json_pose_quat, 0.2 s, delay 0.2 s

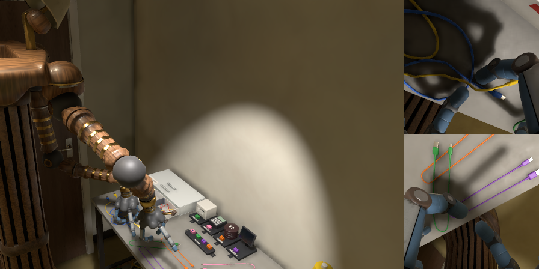R 405 -420 149, 20 4 -98, -96 -18 -20, 23, tips 0 -21 163, 146 0 158, 0 21 163, -146 0 157. L 423 -80 16, 5 0 -100, 97 -23 5, 22, tips 0 21 163, 142 0 161, 0 -20 163, -141 0 162. Base. Camera -294 -1619 1277, 57 72 -38, 80 -60 6
{"right": {"position": [0.405, -0.420, 0.149], "rotation": [0.077, -0.766, 0.635, -0.065], "gripper": 0.023, "thumb": [0.000, -0.021, 0.163], "index": [0.146, 0.000, 0.158], "middle": [0.000, 0.021, 0.163], "ring": [-0.146, 0.000, 0.157]}, "left": {"position": [0.423, -0.080, 0.016], "rotation": [0.015, 0.783, 0.621, 0.018], "gripper": 0.022, "thumb": [0.000, 0.021, 0.163], "index": [0.142, 0.000, 0.161], "middle": [0.000, -0.020, 0.163], "ring": [-0.141, 0.000, 0.162]}, "base": [0.000, 0.000, 0.000]}

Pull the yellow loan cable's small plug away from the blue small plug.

{"right": {"gripper": 0.022, "index": [0.146, 0.000, 0.157]}, "left": {"position": [0.423, -0.080, 0.028], "rotation": [0.014, 0.781, 0.625, 0.018], "gripper": 0.021, "thumb": [0.000, 0.021, 0.162], "index": [0.146, 0.000, 0.157], "ring": [-0.147, 0.000, 0.158]}}
